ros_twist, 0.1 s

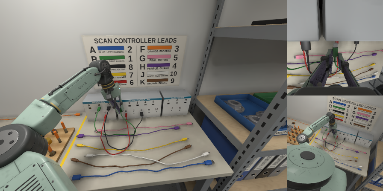R 772 64 111, 3 -26 -97, 2 -97 26, 14. Base. Camera 246 -10 490, 86 -10 -49, -11 -99 0

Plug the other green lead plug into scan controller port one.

twist: {linear: {x: 0.025, y: -0.003, z: -0.001}, angular: {x: 0.13, y: -0.06, z: 0.05}}
gripper: {position: 0.000}
cmd_vel: {linear: {x: 0.000, y: 0.000}, angular: {z: 0.00}}
